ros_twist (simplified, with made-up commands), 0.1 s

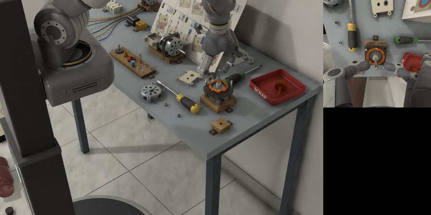R 542 -33 120, 6 1 -100, 98 17 6, 32, tips 0 -29 158, 30 120 161, 0 26 160, -30 119 162. Camera -217 -1133 1046, 34 70 -62, 88 -47 -4

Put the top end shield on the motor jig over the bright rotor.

twist: {linear: {x: 0.000, y: 0.000, z: 0.000}, angular: {x: 0.00, y: 0.00, z: 0.00}}
gripper: {position: 0.033}
thumb: {thumb_x: 0.000, thumb_y: 0.000, thumb_z: 0.000}
index: {index_x: 0.000, index_y: 0.010, index_z: 0.003}
middle: {middle_x: 0.000, middle_y: 0.000, middle_z: 0.000}
ring: {ring_x: 0.000, ring_y: 0.000, ring_z: 0.000}
